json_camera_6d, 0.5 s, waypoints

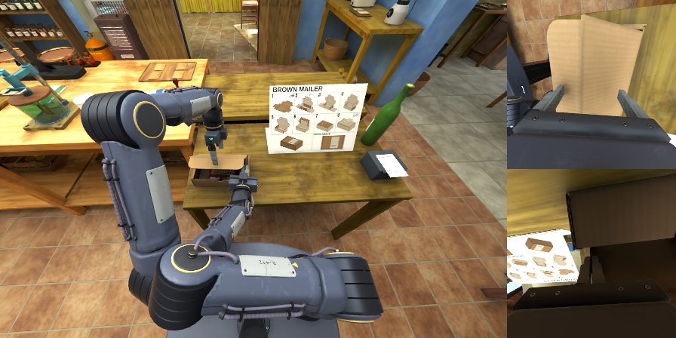R -35 -3 747, 5 -64 76, -100 -7 1, 2. L -147 -64 704, -1 75 66, 5 -66 75, 103. Base. Head 2 54. Camera 705, 0 -58 -81
{"right": {"position": [-0.035, -0.003, 0.747], "rotation": [-0.048, 0.763, 0.644, -0.997, -0.071, 0.010], "gripper": 0.002}, "left": {"position": [-0.147, -0.064, 0.704], "rotation": [-0.999, -0.042, 0.034, 0.053, -0.663, 0.747], "gripper": 0.103}, "base": [0.000, 0.000, 0.000], "head": [0.035, 0.950]}

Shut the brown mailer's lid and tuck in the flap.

{"right": {"position": [-0.035, -0.005, 0.747], "rotation": [-0.050, 0.772, 0.634, -0.997, -0.077, 0.015], "gripper": 0.000}, "left": {"position": [-0.147, -0.051, 0.741], "rotation": [-0.999, -0.037, 0.028, 0.044, -0.548, 0.835], "gripper": 0.092}, "base": [0.000, 0.000, 0.000], "head": [0.037, 0.950]}
